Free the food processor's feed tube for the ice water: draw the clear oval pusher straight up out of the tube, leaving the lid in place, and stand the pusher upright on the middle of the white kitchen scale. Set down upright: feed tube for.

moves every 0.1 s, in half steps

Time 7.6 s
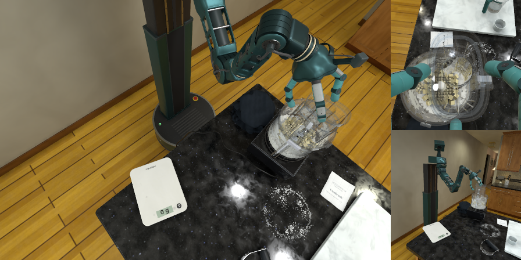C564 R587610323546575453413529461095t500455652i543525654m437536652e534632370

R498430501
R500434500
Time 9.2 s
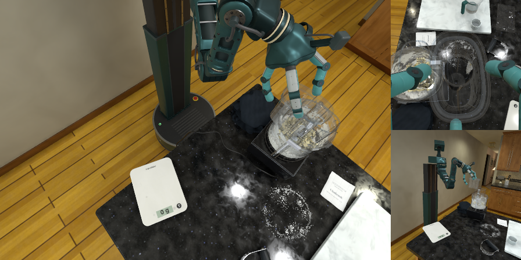C564 R559596315543575450410529467095t500456652i544526654m437536652e517620360

R399524473500516500500
R401528472500518500500
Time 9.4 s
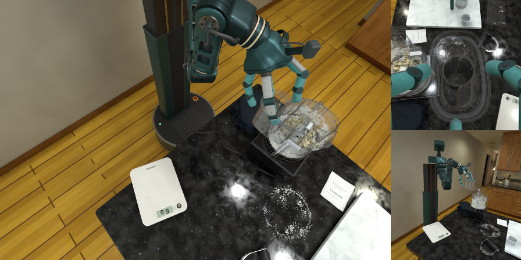C564 R548598312540575447408529472095t500456652i544526654m437536652e509622361

R403534473500520500500
R405540472500522500500
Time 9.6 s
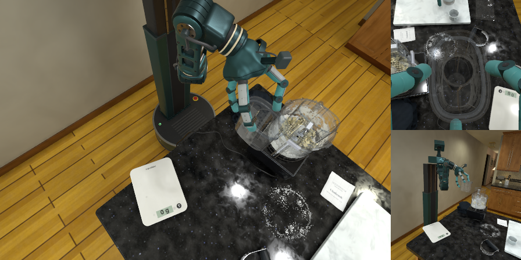C564 R537602309536575444407529479095t500456652i544526654m437536652e502625362

R408544474501522502500
R408550475501522502500
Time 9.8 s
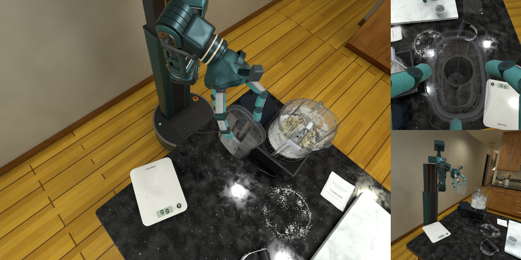C564 R527607306531575442405529487095t500456652i544526654m437536652e496629364

R411554477500524500500
R415558477500524500500
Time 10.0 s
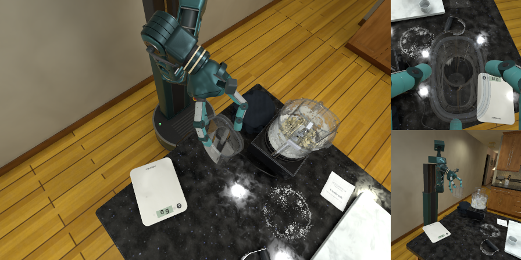C564 R517613303526575440405529495095t500456652i544526654m437536652e492633368

R417562477500524500500
R422568477500524500500
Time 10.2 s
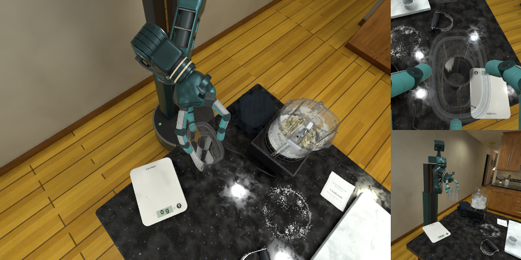C564 R507620300521575438405529504095t500456652i544526654m437536652e488637371

R425572480500524500500
R429576481498524501500
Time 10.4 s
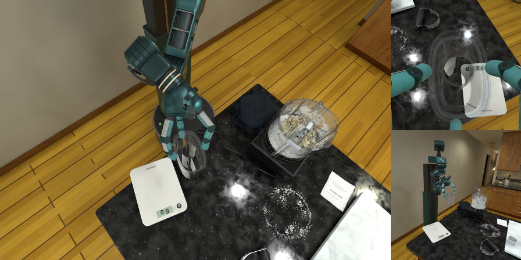C564 R499628298515575436405530512095t500456652i544526654m437536652e486642375

R434580481499522503500
R436584482501520502500
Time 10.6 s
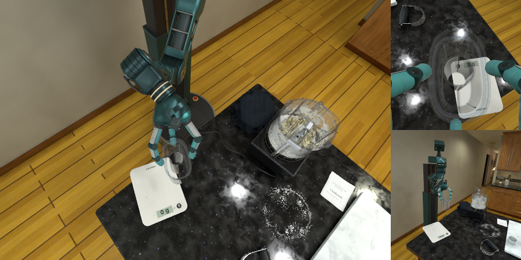C564 R491637295509575435407529520095t500456652i544526654m437536652e485646379

R443588484500520500500
R448592487498518501500
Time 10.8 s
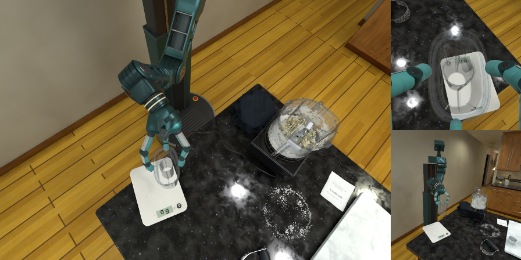C564 R484647293505576435408529527095t500456652i544526654m437536652e485650383

R455594488498514501500
R464594489500512500500
